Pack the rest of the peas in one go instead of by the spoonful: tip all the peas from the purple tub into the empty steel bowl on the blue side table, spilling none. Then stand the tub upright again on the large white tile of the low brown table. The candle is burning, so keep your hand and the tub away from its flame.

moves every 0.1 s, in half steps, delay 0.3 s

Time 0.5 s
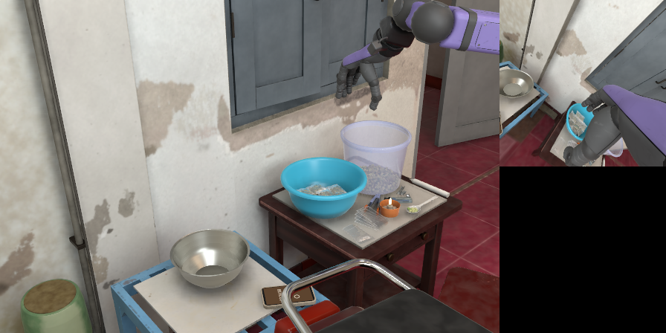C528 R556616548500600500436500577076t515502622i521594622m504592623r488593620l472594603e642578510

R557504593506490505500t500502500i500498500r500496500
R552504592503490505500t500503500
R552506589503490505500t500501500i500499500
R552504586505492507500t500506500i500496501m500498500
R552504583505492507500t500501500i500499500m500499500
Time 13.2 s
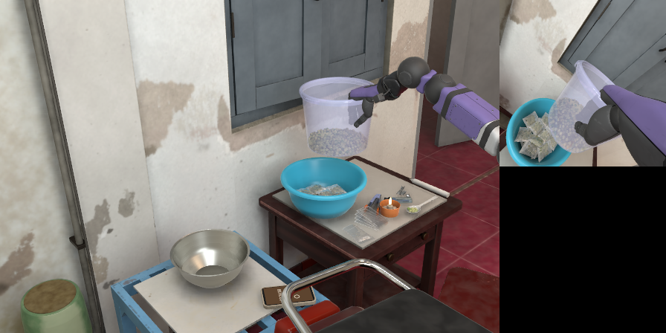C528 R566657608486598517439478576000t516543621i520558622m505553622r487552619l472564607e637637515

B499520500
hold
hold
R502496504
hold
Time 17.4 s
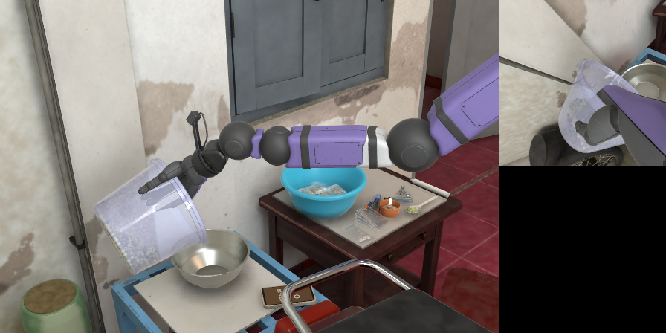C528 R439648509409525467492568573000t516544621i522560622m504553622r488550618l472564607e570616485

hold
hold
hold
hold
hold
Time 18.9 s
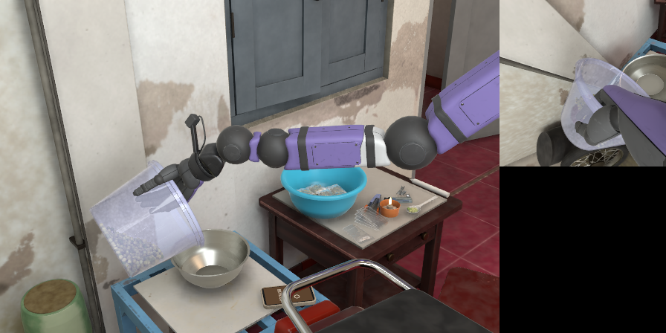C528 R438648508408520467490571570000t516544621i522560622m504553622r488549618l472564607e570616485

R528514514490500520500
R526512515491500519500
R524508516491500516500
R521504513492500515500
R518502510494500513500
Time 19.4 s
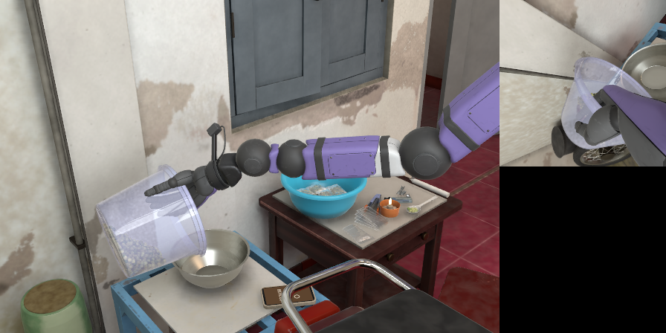C528 R444651510406502465478574563000t516544621i522560622m504553622r488550618l472564607e579622488

R515498508495500512500
R512498508496500510500
R512496508496500510500
R513498509495500509500
R513498509495500509500
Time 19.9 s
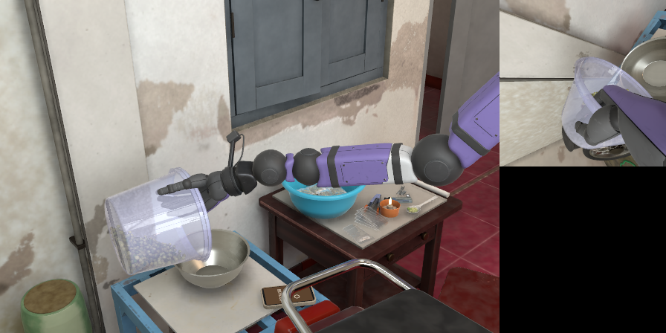C528 R450652513407489465469575558000t516544621i522560622m504553622r488550618l472564607e585627489

R513496509496500510500
R512494508496500510500
R512494508496500510500
R513496506495500509500t497522488m500495497r500497499
R513496509494500510500
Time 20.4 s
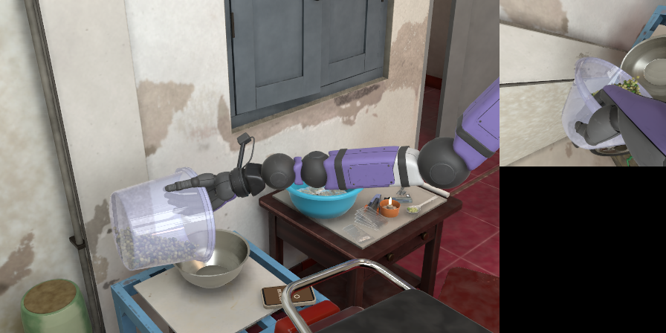C528 R453651516408480466464575556000t516544621i522560622m504553622r488550618l472564607e588629490

R513496509496500510500
R513496509496500510500
R513498506495500509500
R513498506495500509500
R512498508496500510500
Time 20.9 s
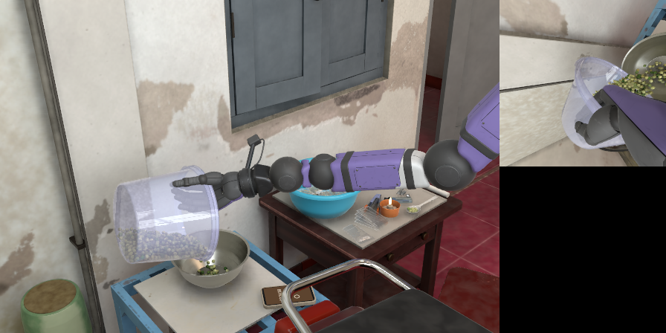C528 R457650518410472467458574553000t516544621i522560622m504553622r488549618l472564607e591630491

R513496509496500510500
R513498509495500509500
R515498508495498509500
R515500508496498510500t497521489m500496499
R513500509496500510500
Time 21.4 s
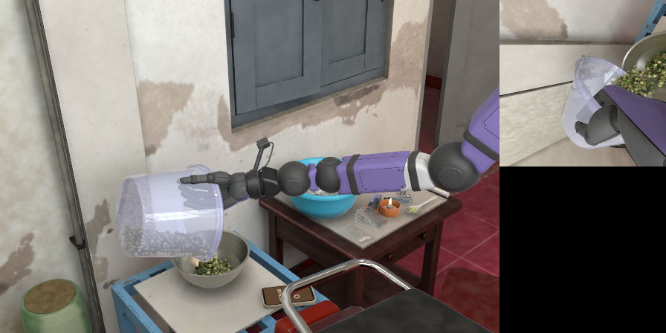C528 R461650520412464469453573550000t516544621i522560622m504553622r488549618l472564607e594631491

R512500508495500509500
R513500506495500509500
R513500509495500509500
R516500509496500510500
R518500510495500512500
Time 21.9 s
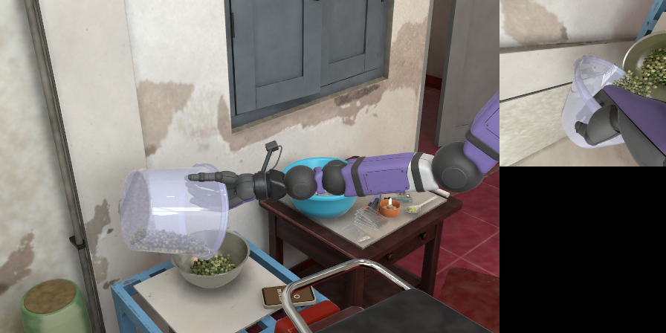C528 R465649522415456470447571546000t515544621i522559622m504553622r488549618l472564607e596632492

R521504513494500513500
R522506514491500513500
R522504514492500515500
R523504513492500515500
R523506513492500515500
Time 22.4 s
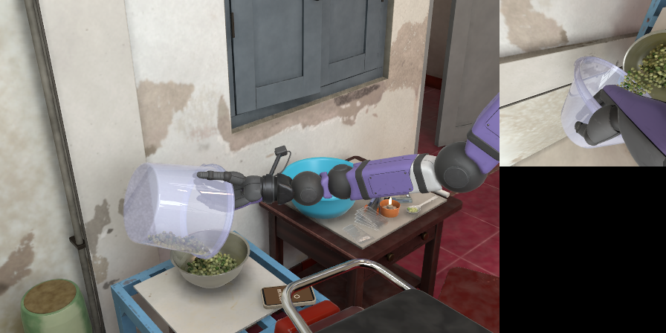C528 R469650524420447472441568543000t515543621i522559622m504553622r488550618l472564607e597633493

R523508513492500515500r501496498
R519506512494500513500
R512504508495500509500
R507502504
Rr500495497
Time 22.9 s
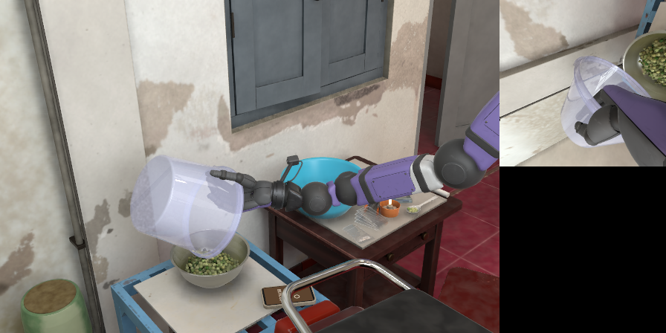C528 R476651528427436476432563539000t515543621i522559622m504553622r488550618l472564607e597632496

R501498501
hold
hold
hold
hold
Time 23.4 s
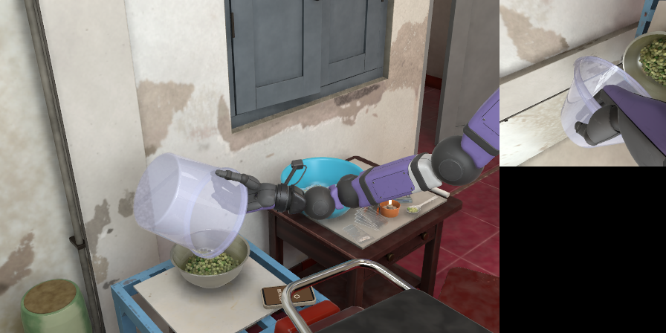C528 R478652529429433478430561537000t515543621i522559622m504553622r488549618l472564607e597631497

hold
hold
hold
R504496504503500500500
R510494509507500495500
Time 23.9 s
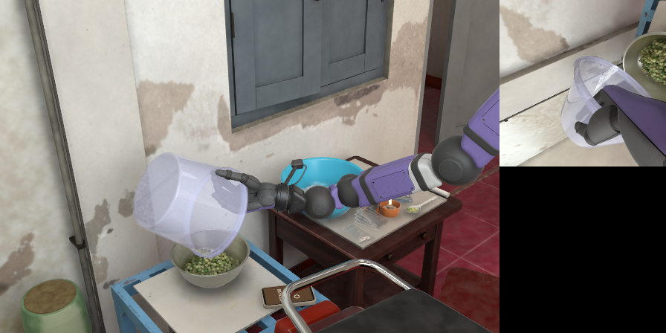C528 R478651529429433478430561537000t515543621i522559622m504553622r487549617l472564607e597631497

R518488519514498491500
R526484528520496486500
R532478536527496481500
R538478539530496478500
R541478539531496477500
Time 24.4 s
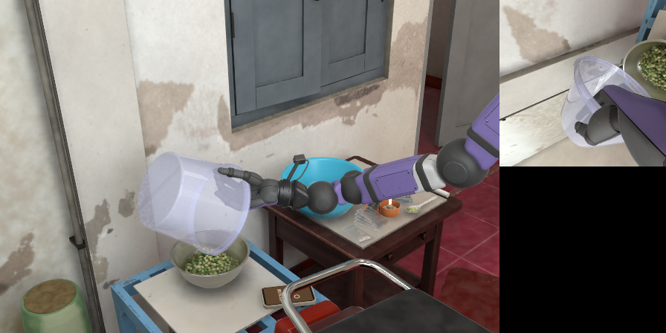C528 R479651530428436475432562539000t515543621i522559622m504553622r487549617l472564607e600633497

R538478542533494478500
R537480543533494478500
R538482542533494478500
R538484539531496477500
R538486539531496477500
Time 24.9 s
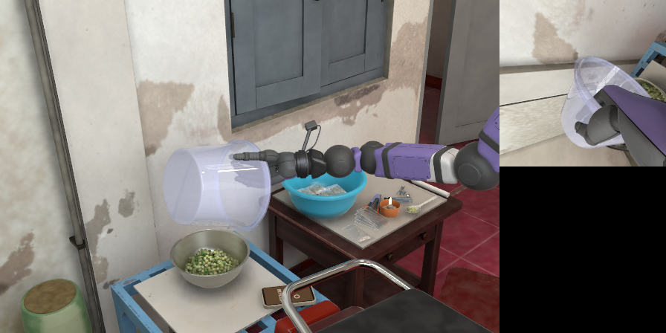C528 R489646540418462457443562554000t515543621i522559622m504553622r487549617l472564607e609635499

R536486540533494478500
R536488540533494478500
R535490539531496477500
R535492536531496477500
R536494537531494477500
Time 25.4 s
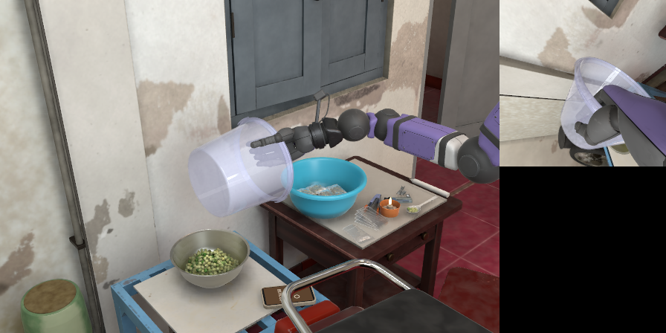C528 R500644550415494447453555569000t515543621i522559622m504553622r487549617l472564607e612634505

R536494537531494477500
R536496537531494477500
R535498536533496478500
R535500536533496478500
R535502536531494477500i499484495m501498499
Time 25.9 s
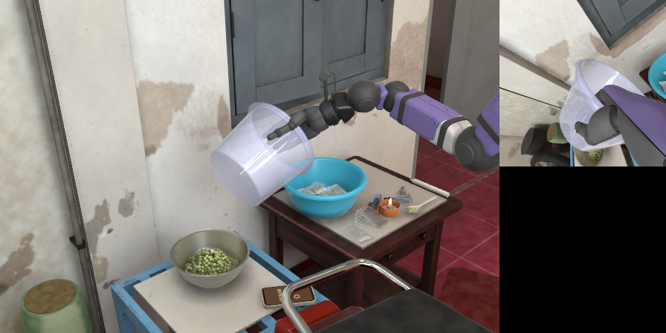C528 R509643560419524446460545580000t515543621i522559622m504553622r487549617l472564607e613632512

R535506536531494477500
R535506536531496477500
R535508533531496477500
R533510535533496478500
R533510538534496477500
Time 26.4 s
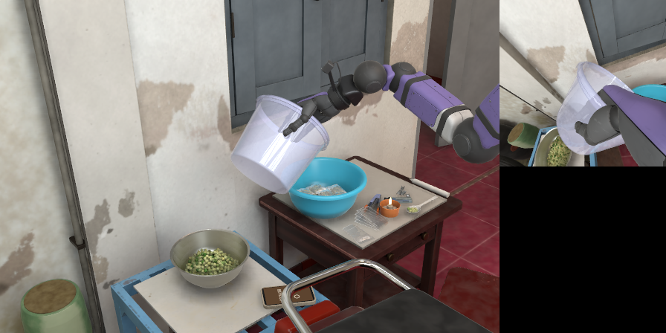C528 R520645570432557455464527589000t516543621i522559622m504553622r487549617l472564607e613629516

R536514535533496475500
R535514533531496477500i498486495r502494497
R533516535533496478500
R533520535534494477500
R535522533534496477500
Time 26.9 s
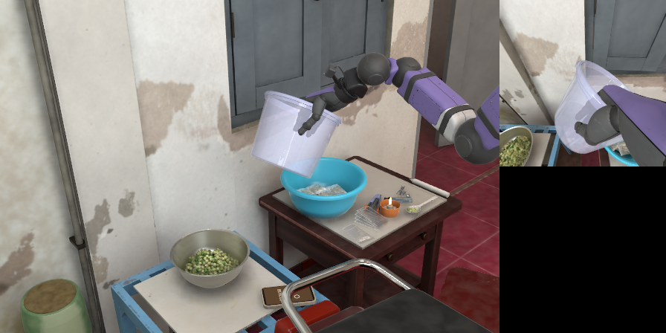C528 R530648580448581473464509593000t516543621i522558622m505553622r487549617l472564607e614630515

R535522533534496477500i499484494r500496497
R536526532534496477500
R532526531531496480500
R527522527527498481500
R521516519520500486500
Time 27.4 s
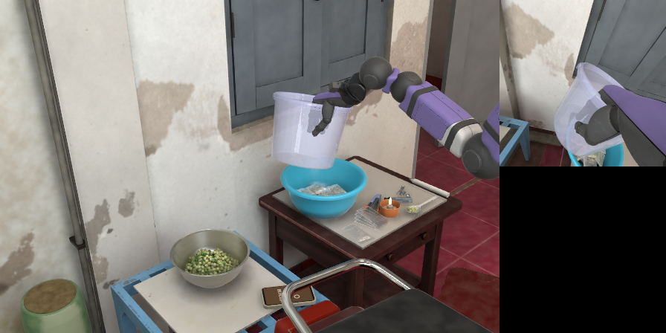C528 R539654590468595495460491591000t516543621i521559622m505553622r489549617l472564607e616635506

R513510512514500491500
R507506507
R502502504504500498500
R499498501
hold
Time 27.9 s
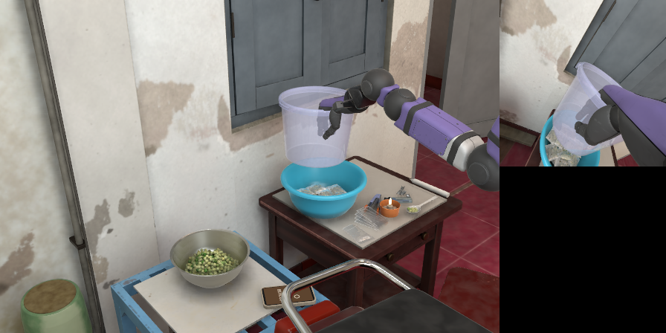C528 R546660596482598513455480587000t516543621i522559622m504553622r488550617l472564607e616637500

B500499500
B500493500
B500482500
B500469500
B500456500
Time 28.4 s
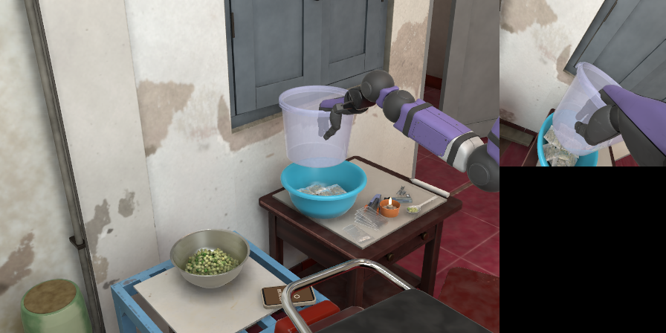C528 R547660596483597514455479587000t516543621i522559622m504553622r488550617l472564607e616637500

B500446500
B500439500
B500436500
B500435500
B500436500
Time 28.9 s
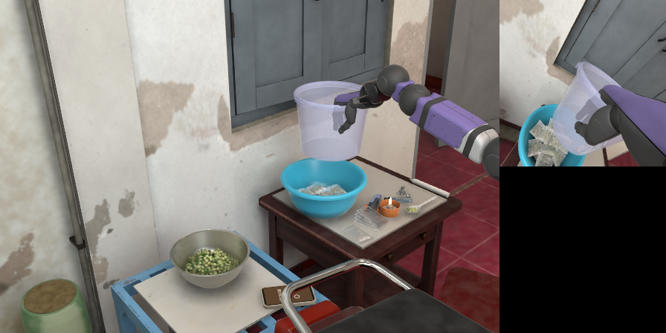C528 R560660607483597514455479587000t516543621i522559622m504553622r488550617l472564607e630637511

B500441500
B500448500
B500458500
B500470500
B500484500
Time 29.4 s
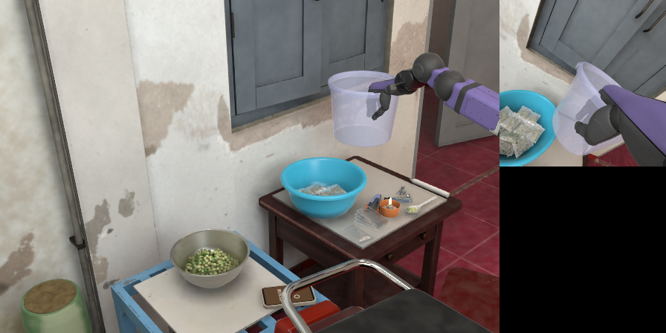C528 R587660628483597514455479587000t516543621i522559622m504553622r488550617l472564607e656637532

hold
hold
hold
hold
hold
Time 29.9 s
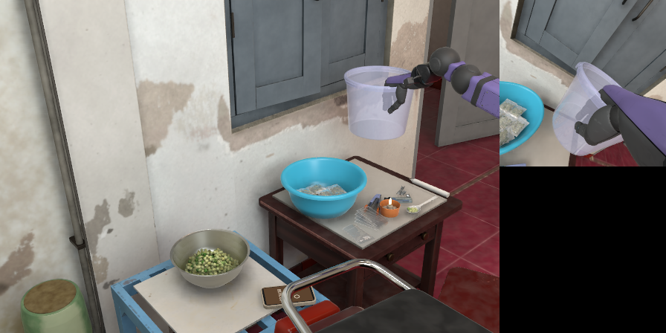C528 R598660637483597514455479587000t516543621i522559622m504553622r488550617l472564607e667637540

hold
R501504501500496500500
R507510504503490500500
R515520508503482500500
R520532507501476499500
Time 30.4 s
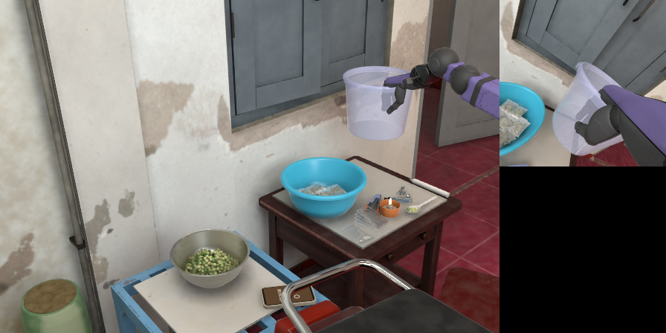C528 R597660636483597514455479587000t516543621i522559622m504553622r488550617l472564607e666637540

R525540508501470499500
R526544510503464500500
R529546510503462500500
R529548510503464500500
R526550510500468500500
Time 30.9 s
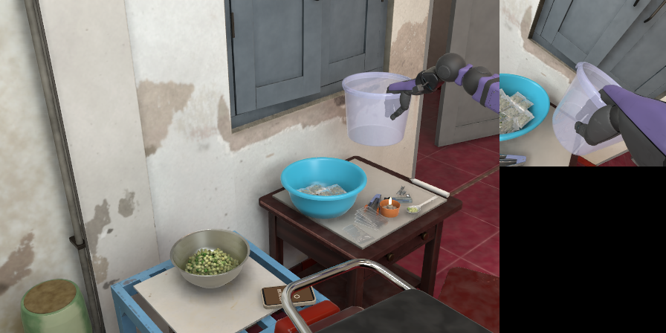C528 R601666638482598512440479578000t516543621i522559622m504553622r488550617l472564607e671637543

R520556507500472500500
R516562506501482501500
R509568502503490500500
R504574498
R500574503500498500500
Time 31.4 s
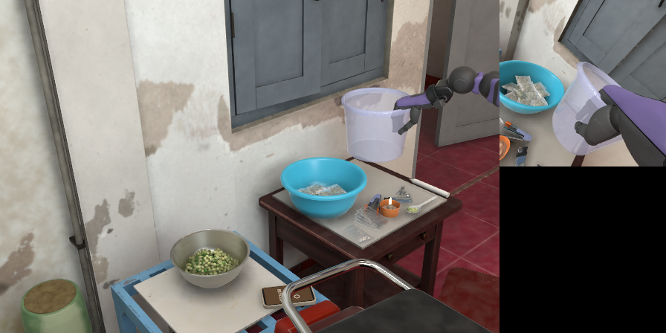C528 R608680640479598507420479556000t516543621i522559622m504553622r488550617l472564607e675633553

R500566503
R501556501
R501544499
R500534500
R499522501
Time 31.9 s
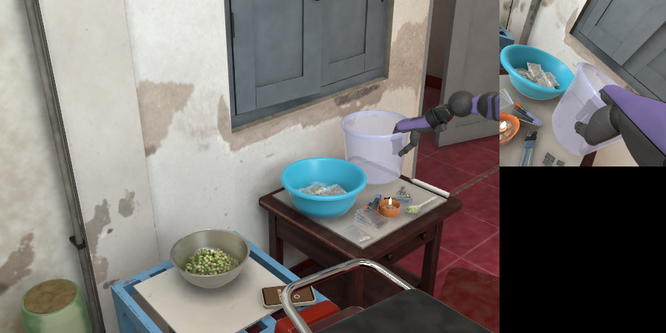C528 R609698641479598506417479552000t516543621i522559622m504553622r488550617l472564607e675631557

R499516501
R500510500
R499506499
R499504499
hold
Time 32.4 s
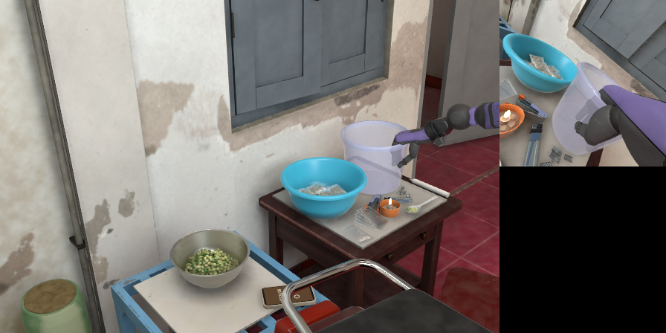C528 R609707640479598506417479552000t516543621i522559622m504553622r488550617l472564607e674629560

hold
R500500500
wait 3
Rt497518491i499486495m500498499r501496498
Rt498508497i499494499m500499500r501498499
Rt500499500i500501500m500501500r500501500
Rt500498500i500502500m500502500r500502500l500502500
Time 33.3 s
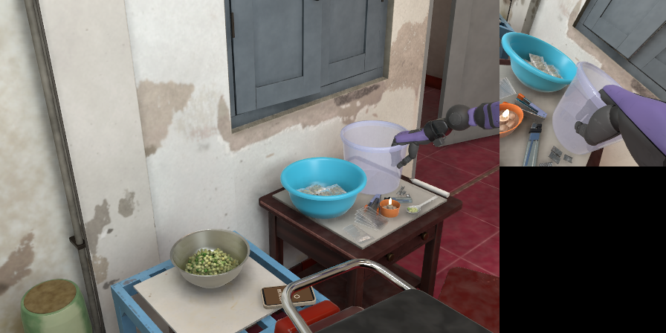C528 R609707641479598507417479552000t515543621i522559622m504553622r488550617l472564607e673629561

Rt500497500i501503500m500503500r499503500l500504500
Rt499496500i501506501m500504500r499504500l500505500
Rt499486500i500511500m500513500r499513501l501508500
Rt499482500i499516500r500518502l500513499
Ri499512500m500511500l500509499
Rt500491500i499505500m500508500r500510501l500504500
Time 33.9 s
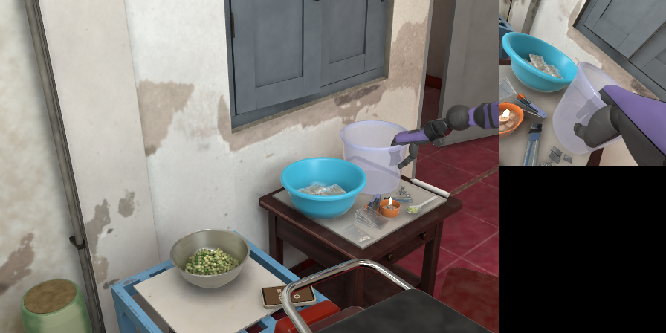C528 R609707641479598507417479551007t516539621i522565623m504558623r487555617l472568607e673629561

Ri500498500m500506500r500505500l500498501
Ri500496500
hold
R500498497
R501494496
